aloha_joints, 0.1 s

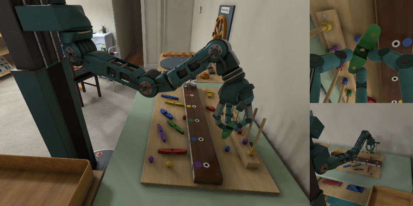R joints 19 69 62 -13 -89 -165, 668 -224 128, 4 -2 -100, -79 62 -4, 28, tips 0 -24 153, 18 10 152, -19 11 152. Torso joints 470. Base. Camera 476 -694 476, -10 85 -51, 99 11 -1
[0.323, 1.197, 1.078, -0.225, -1.562, -2.882, 0.19, 0.000, -0.024, 0.153, 0.018, 0.010, 0.152, -0.019, 0.011, 0.152, 0.470, 0.000, 0.000, 0.000]

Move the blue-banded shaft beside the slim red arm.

[0.242, 1.160, 1.233, -0.225, -1.692, -2.919, 0.09, 0.000, -0.018, 0.150, 0.019, 0.008, 0.152, -0.017, 0.007, 0.150, 0.470, 0.000, 0.000, 0.000]
